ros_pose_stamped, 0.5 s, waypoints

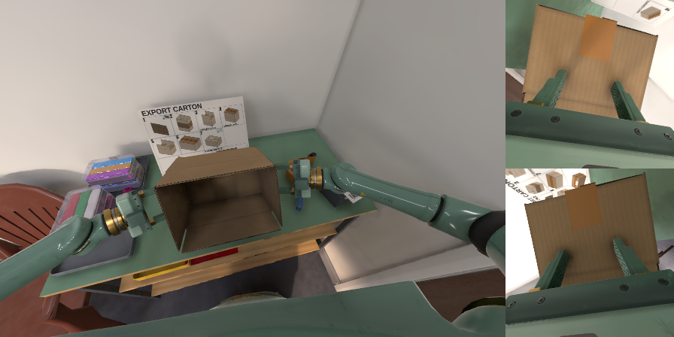R 446 -108 188, 29 93 -25, -49 -8 -87, 71. L 410 198 188, 49 -84 -22, 50 7 86, 70. Base. Head -7 50. Camera 129 -9 631, 64 -8 -77, -12 -99 0
right_pose: {position: {x: 0.4462, y: -0.1079, z: 0.1879}, orientation: {x: -0.734, y: 0.292, z: 0.048, w: 0.611}}
right_gripper: {position: 0.0706}
left_pose: {position: {x: 0.4099, y: 0.1978, z: 0.1884}, orientation: {x: 0.683, y: 0.380, z: 0.014, w: 0.624}}
left_gripper: {position: 0.0701}
base: {forward: 0.0000, left: 0.0000, turn_left: 0.000}
head: {pan: -0.121, tilt: 0.872}

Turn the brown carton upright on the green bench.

right_pose: {position: {x: 0.4466, y: -0.1045, z: 0.1848}, orientation: {x: -0.728, y: 0.426, z: 0.124, w: 0.522}}
right_gripper: {position: 0.0699}
left_pose: {position: {x: 0.4095, y: 0.1957, z: 0.1825}, orientation: {x: 0.671, y: 0.510, z: -0.070, w: 0.534}}
left_gripper: {position: 0.0699}
base: {forward: 0.0002, left: -0.0005, turn_left: 0.000}
head: {pan: -0.118, tilt: 0.872}
